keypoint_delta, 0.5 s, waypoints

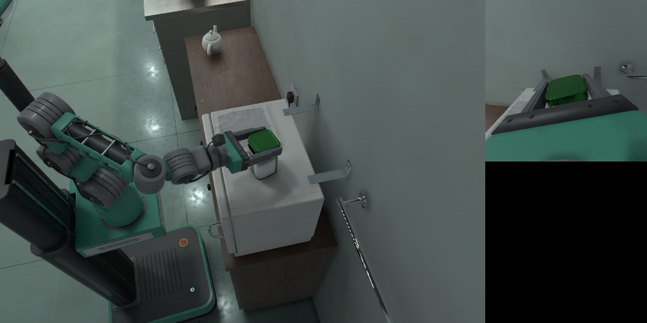R 37 757 595, 86 22 45, 47 -4 -88, 77. Camera 2020, -4 82 57, 100 5 0

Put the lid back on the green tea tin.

R497508497505501490496498507
